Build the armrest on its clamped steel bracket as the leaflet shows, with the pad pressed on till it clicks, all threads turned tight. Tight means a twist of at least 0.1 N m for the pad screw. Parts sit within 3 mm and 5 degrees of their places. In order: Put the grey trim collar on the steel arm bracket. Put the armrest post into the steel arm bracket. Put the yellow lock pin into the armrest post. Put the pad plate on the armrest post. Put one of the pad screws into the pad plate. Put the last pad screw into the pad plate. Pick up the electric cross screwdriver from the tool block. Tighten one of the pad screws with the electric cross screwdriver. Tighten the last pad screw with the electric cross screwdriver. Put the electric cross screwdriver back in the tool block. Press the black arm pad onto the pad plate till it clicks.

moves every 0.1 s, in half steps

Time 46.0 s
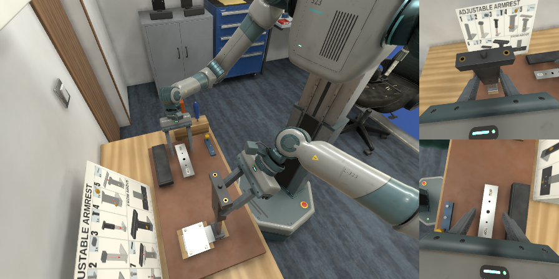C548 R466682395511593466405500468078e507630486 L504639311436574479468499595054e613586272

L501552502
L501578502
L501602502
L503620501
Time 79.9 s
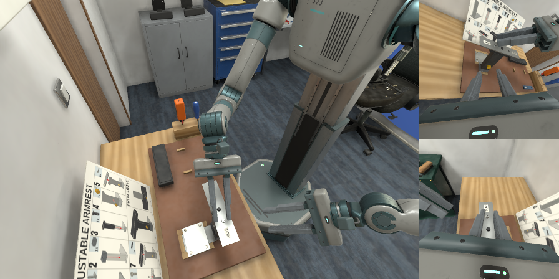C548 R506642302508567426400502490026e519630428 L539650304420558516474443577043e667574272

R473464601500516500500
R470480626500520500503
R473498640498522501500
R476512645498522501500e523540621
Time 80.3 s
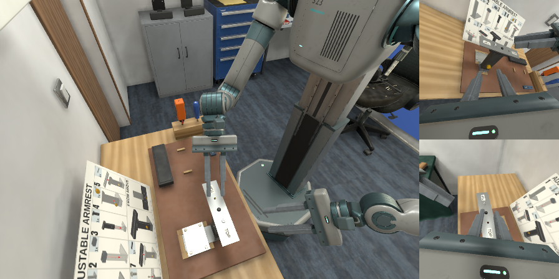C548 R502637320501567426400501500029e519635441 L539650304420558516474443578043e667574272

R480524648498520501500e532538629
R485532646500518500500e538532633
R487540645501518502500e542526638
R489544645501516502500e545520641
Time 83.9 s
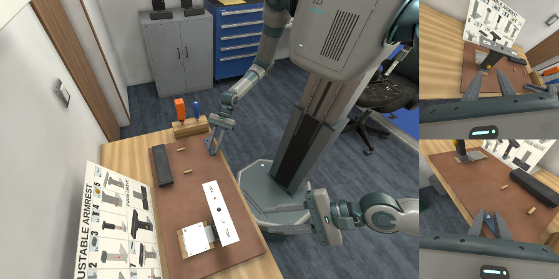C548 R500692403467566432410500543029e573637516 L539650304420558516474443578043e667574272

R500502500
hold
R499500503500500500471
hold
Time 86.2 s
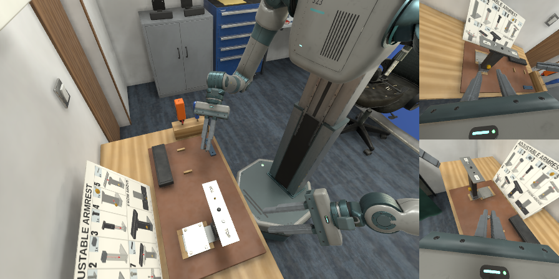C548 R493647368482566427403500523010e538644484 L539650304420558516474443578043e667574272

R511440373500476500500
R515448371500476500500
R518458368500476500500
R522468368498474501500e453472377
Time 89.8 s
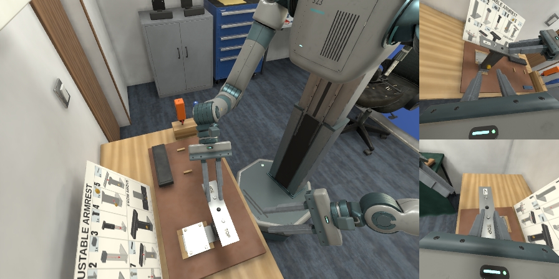C548 R502646318509565424401502489026e522637442 L539650304420558516474443578043e667574272

R499476509502500499500
R494456524504498501500
R487440545510498503500e463482497
R477434577517496505500e446476509
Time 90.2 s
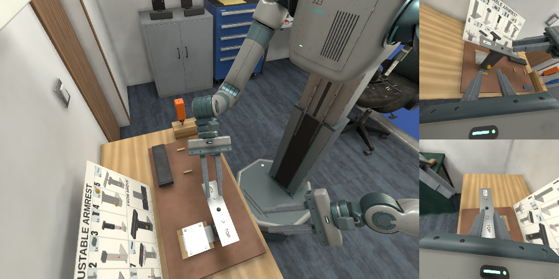C548 R501641320510567426401501488026e519635442 L539650304420558516474443578043e667574272

R468438605524494506500e434470522
R461450625528492507500e425466538
R458460637528492507540e425464551
R456470642527492505540e414458574
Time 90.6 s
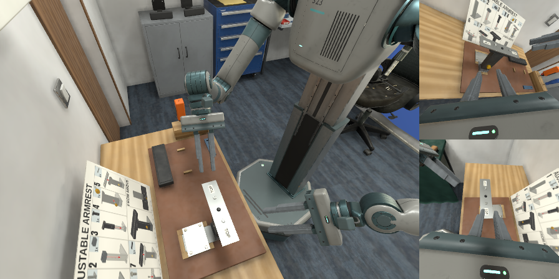C548 R496633336509575434401500486026e508631448 L539650304420558516474443578043e667574272

R456478646527494505536e407446594
R454484649525494506500e397432614
R454488649525494504500e400420628
R454490649523494504500e414418632
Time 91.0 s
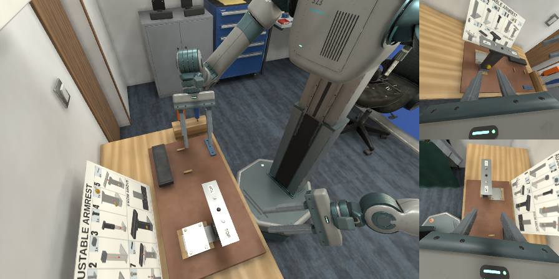C548 R488629362508585447402498482069e493621465 L539650304420558516474443578043e667574272

R454494649522494503500e434422627
R454496649523494504500e445418629
R454500649523494504500e459422626
R454500649523494504500
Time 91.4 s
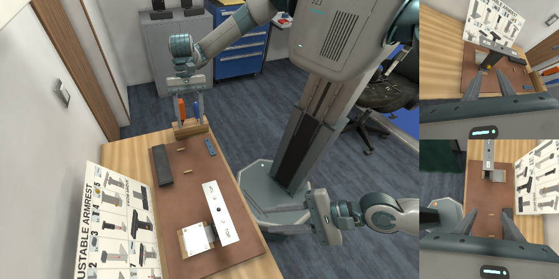C548 R481628382507590457402498479069e483608487 L539650304420558516474443578043e667574272

R456506646523494504500
R456508646523494504500
R456512646525494504500
R454516647525494506500
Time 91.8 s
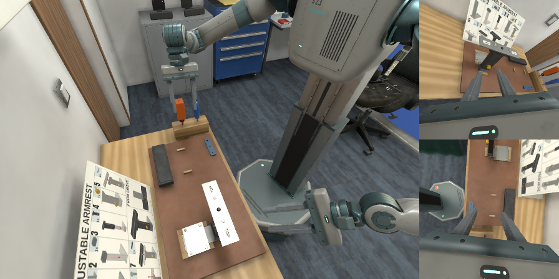C548 R472630409505595471403498475069e482598506 L539650304420558516474443578043e667574272

R456522646527494505500
R457532644530494506500
R458540637532492507500
R466546617532492507500
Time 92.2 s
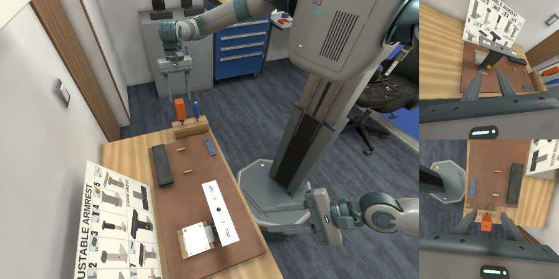C548 R465635433503599487404499471069e485589521 L539650304420558516474443578043e667574272

R474546591528494507500
R483536557519496506500
R490524531
hold
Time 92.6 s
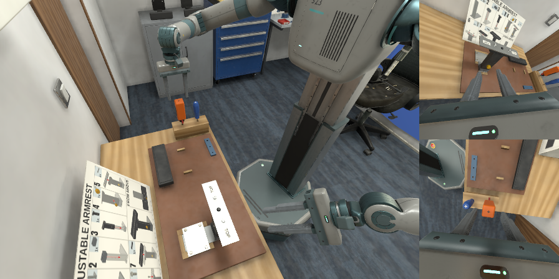C548 R461641444500600499405500469069e486586525 L539650304420558516474443578043e667574272

R502504506
hold
hold
hold
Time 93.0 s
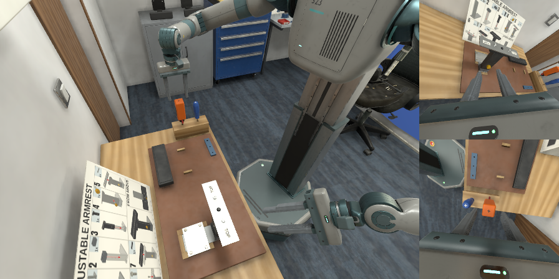C548 R461642445500600500405500468069e486586526 L539650304420558516474443578043e667574272

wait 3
R502498499
hold
hold
R503498501
hold
hold
R503512501
R501528502e508520493
R503556501
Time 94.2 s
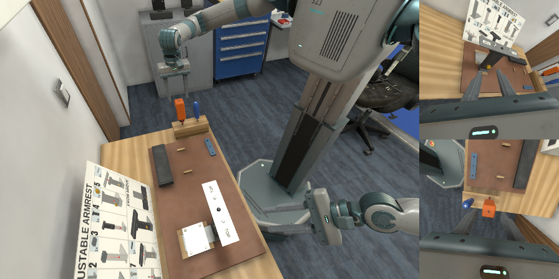C548 R461644445500600500405500468069e487587525 L539650304420558516474443578043e667574272

R503578501
R501594502500500500500
R501594502
R501576502
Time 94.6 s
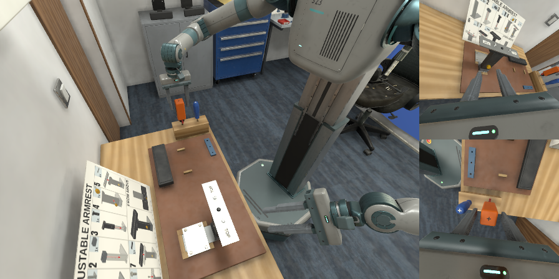C548 R461657445500600500405500468069e490593525 L539650304420558516474443578043e667574272

R503552501
R503528501
R501512502
hold
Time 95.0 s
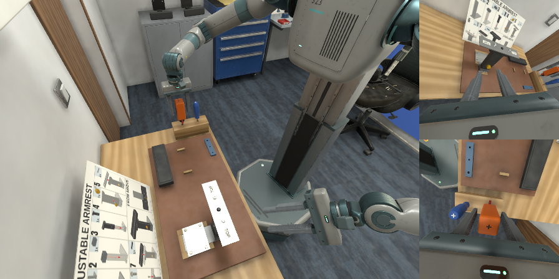C548 R461664445500600500405500468069e491595524 L539650304420558516474443578043e667574272

hold
hold
R503498501500500500460
R502498499500500500460
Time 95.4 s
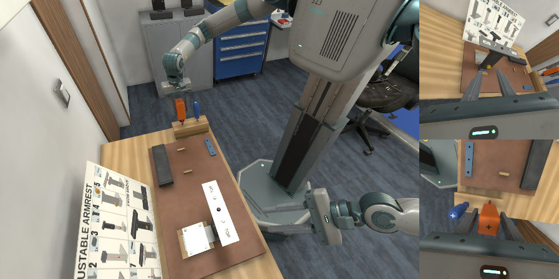C548 R461665445500600500405500468049e491595524 L539650304420558516474443578043e667574272

R502498499500500500460
R500498500500500500460
hold
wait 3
R503490501
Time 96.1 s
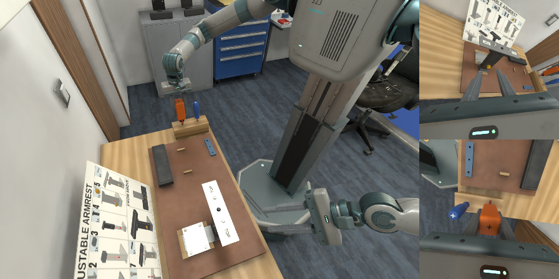C548 R461665445500600500405501468042e491596524 L539650304420558516474443578043e667574272

R503478501
R503448501
R500418500
R502388499
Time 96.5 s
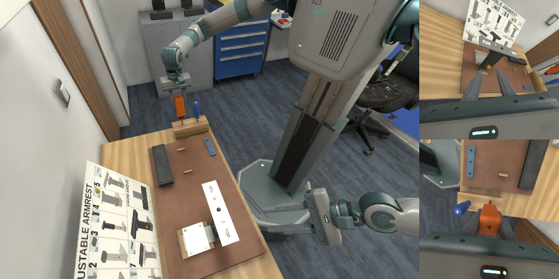C548 R461657445500600500405500468042e490593525 L539650304420558516474443578043e667574272

R502366495
R508360482e453440483
R512362464e442430470
R522376439e429426447
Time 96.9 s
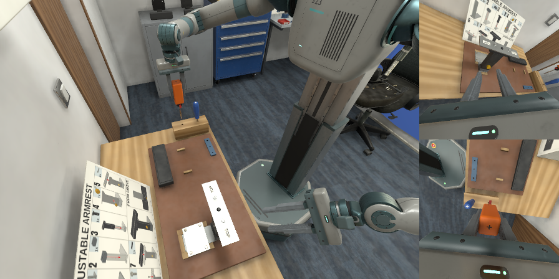C548 R462635441500600500405500468042e484584523 L539650304420558516474443578043e667574272

R531390416e425434423
R536408395e423442400
R540420383e425442387
R544432375e429438375
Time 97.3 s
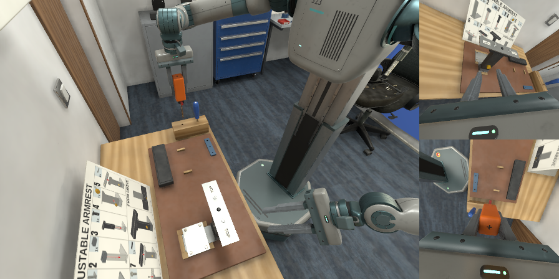C548 R467620424500600500405500468042e471574509 L539650304420558516474443578043e667574272

R545440373e434426373
R546448370e443424368
R545452368e453428366
R545456368e465436357
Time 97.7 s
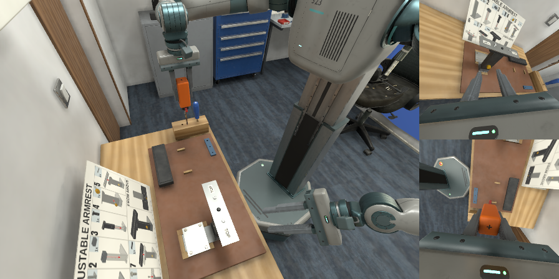C548 R475612402500600500405500468042e461562487 L539650304420558516474443578043e667574272

R547460366e476450353
R547464366e485444354
R548468363e495450353
R546470364
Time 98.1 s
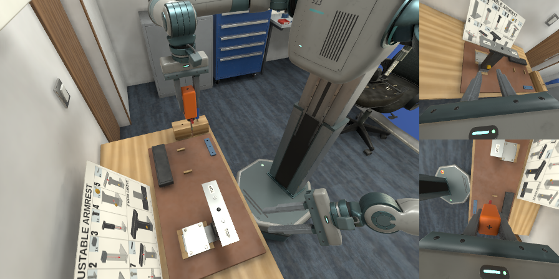C548 R482607380500600501405501468042e458553463 L539650304420558516474443578043e667574272

R546474364
R546478364
R546480364
R548484363
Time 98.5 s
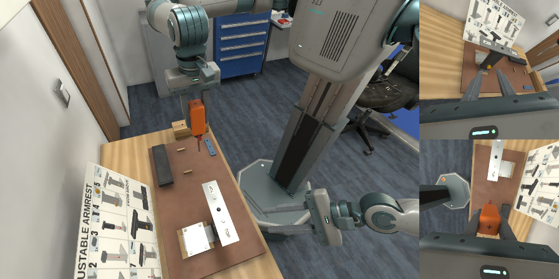C548 R489604357501600501405501468042e462549439 L539650304420558516474443578043e667574272

R548488363
R546492364
R545498366496500499500
R542508376
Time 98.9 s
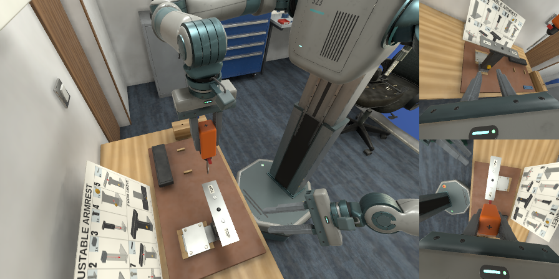C548 R497603334501600501405501468042e470548417 L539650304420558516474443578043e667574272

R537518393
R526524425
R515524454
R506518481
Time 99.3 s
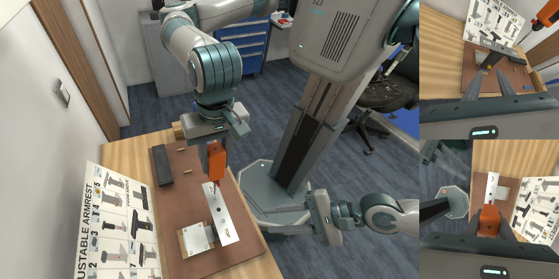C548 R501607321501600500405501468042e479549404 L539650304420558516474443577043e667574272

R502510495
R501504502
hold
hold
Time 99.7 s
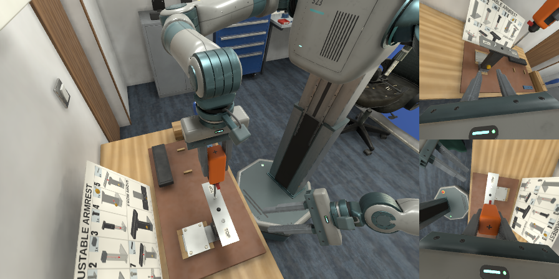C548 R501609320501600499405501468042e479550403 L539650304420558516474443578043e667574272

R501496504
hold
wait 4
R500494506
hold
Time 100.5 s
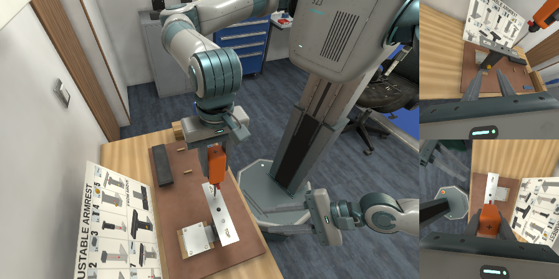C548 R502609320501600499405501468042e479550403 L539650304420558516474443578043e667574272

hold
hold
R501496504
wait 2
R503500503
R503504503
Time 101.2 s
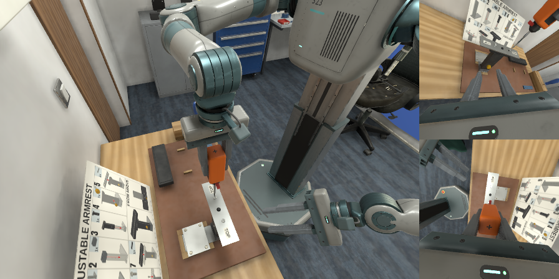C548 R501609321501600499405501468042e479550403 L539650304420558516474443578043e667574272

R504510505501500502500
R501512504
R501516504
R501516504498500501500
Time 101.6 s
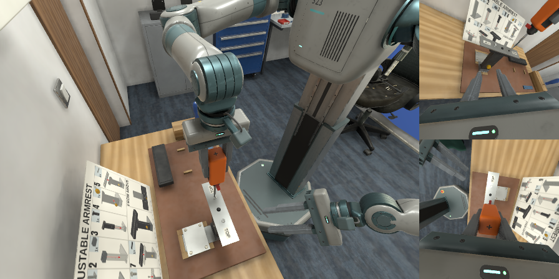C548 R502611321500600500405500468042e479551403 L539650304420558516474443578043e667574272

R501516504
R501518504
hold
R499520503
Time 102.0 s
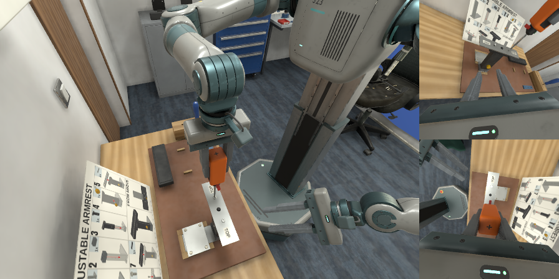C548 R502611321499600499405499468042e479551403 L540650304420558516474443578043e667574272

hold
hold
hold
hold
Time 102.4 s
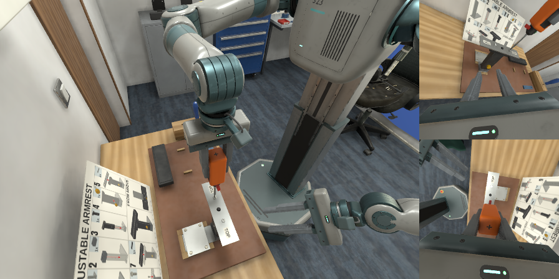C548 R502611321500600499405499468042e479551403 L540650304420558516474443578043e667574272

hold
hold
hold
hold
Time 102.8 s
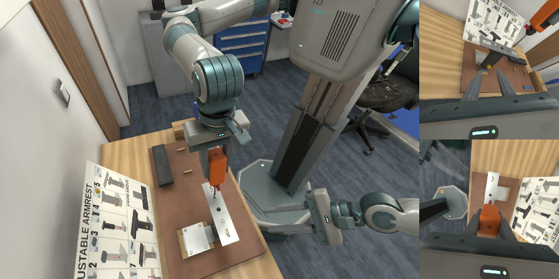C548 R502612321500600499405500468042e479551403 L540650304420558516474443578043e667574272

hold
hold
hold
R501516504
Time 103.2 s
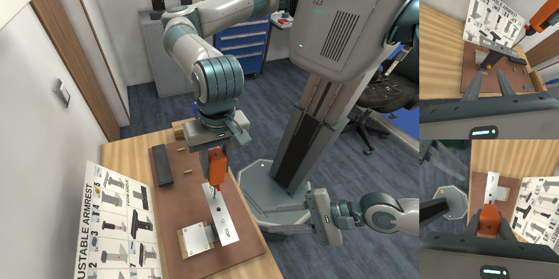C548 R502612321500600499405500468042e479551403 L540650304420558516474443578043e667574272

hold
hold
hold
hold
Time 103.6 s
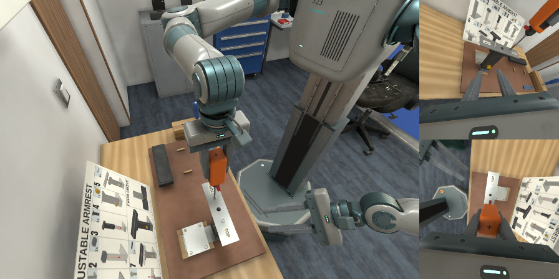C548 R502612321500600499405499468042e479552403 L540650304420558516474443578043e667574272

hold
R499514503
hold
hold
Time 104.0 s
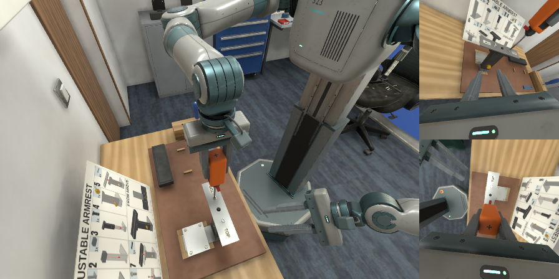C548 R502612321500600499405499468042e479552403 L540650304420558516474443578043e667574272

R501514504
hold
hold
hold
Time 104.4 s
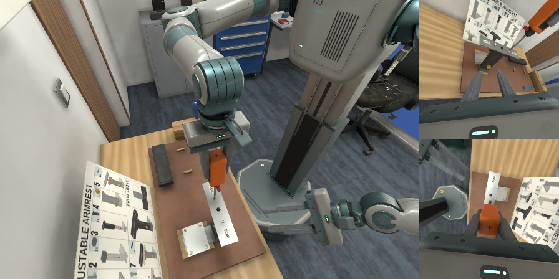C548 R502613321500600499405500467042e479552403 L540650304420558516474443578043e667574272

hold
hold
hold
R499514504
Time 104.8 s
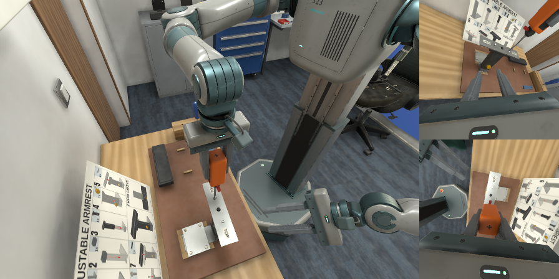C548 R502613321500600499406500466042e479552403 L540650304420558516474443578043e667574272

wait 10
R499516503
hold
hold
R499506503500498500500
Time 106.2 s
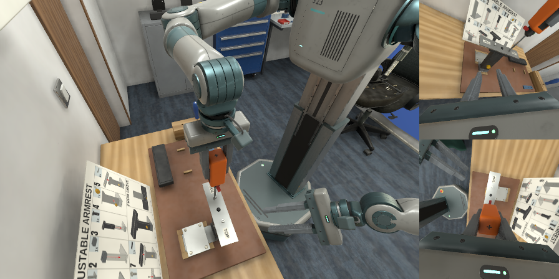C548 R502613321500600499406500467042e479552403 L540650304420558516474443578043e667574272

R499496503500492500500
R499494504500482500500
R499488504500476500500
R500468506498476501500
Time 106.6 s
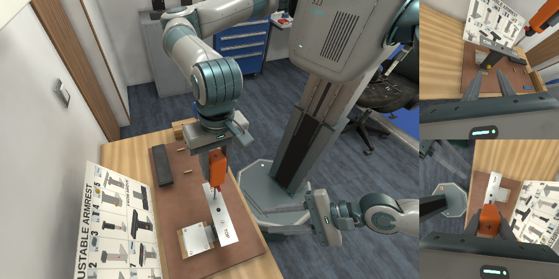C548 R502612320500600499408500460042e479551403 L539650303420558516474443577043e667574272

R501448504498482501500
R507448491
R512464474
R519482446
